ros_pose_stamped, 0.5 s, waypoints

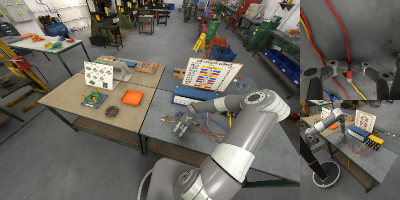R 548 -2 7, -1 0 -100, -87 49 1, 1, tips 0 -14 156, 30 115 164, 0 9 158, -30 116 165. Base. Camera 16 179 890, 64 19 -74, 29 -96 0
pose: {position: {x: 0.5476, y: -0.0018, z: 0.0070}, orientation: {x: 0.504, y: -0.864, z: -0.004, w: 0.003}}
gripper: {position: 0.0005}
thumb: {thumb_x: 0.0000, thumb_y: -0.0144, thumb_z: 0.1564}
index: {index_x: 0.0303, index_y: 0.1153, index_z: 0.1642}
middle: {middle_x: 0.0000, middle_y: 0.0095, middle_z: 0.1581}
ring: {ring_x: -0.0303, ring_y: 0.1157, ring_z: 0.1645}
base: {forward: 0.0000, left: 0.0000, turn_left: 0.000}

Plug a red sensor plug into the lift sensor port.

pose: {position: {x: 0.5732, y: -0.0205, z: 0.0516}, orientation: {x: 0.428, y: -0.904, z: 0.012, w: -0.009}}
gripper: {position: 0.0000}
thumb: {thumb_x: 0.0000, thumb_y: -0.0108, thumb_z: 0.1556}
index: {index_x: 0.0303, index_y: 0.0999, index_z: 0.1740}
middle: {middle_x: 0.0000, middle_y: 0.0040, middle_z: 0.1563}
ring: {ring_x: -0.0303, ring_y: 0.1015, ring_z: 0.1735}
